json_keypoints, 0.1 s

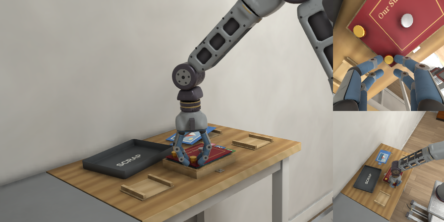R 740 170 57, -1 0 -100, -67 -74 1, 24, tips 19 -20 147, 18 20 146, -18 19 147, -18 -20 146. Base. Camera -68 998 492, 72 -65 -24, -68 -73 -6
{"arm": {"points": [740.4, 170.0, 177.4, 754.6, 185.7, 57.3, 725.0, 153.4, 57.5], "thumb": [18.5, -19.5, 146.6], "index": [18.4, 20.3, 146.4], "middle": [-18.4, 19.2, 146.7], "ring": [-18.4, -19.8, 146.5]}, "base": [0.0, 0.0, 0.000]}

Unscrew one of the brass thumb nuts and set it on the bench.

{"arm": {"points": [742.9, 172.2, 177.4, 757.2, 182.2, 57.3, 727.3, 162.0, 57.5], "thumb": [18.5, -14.7, 146.6], "index": [18.4, 16.4, 146.4], "middle": [-18.4, 14.3, 146.7], "ring": [-18.4, -14.9, 146.5]}, "base": [-0.1, 0.0, 0.000]}
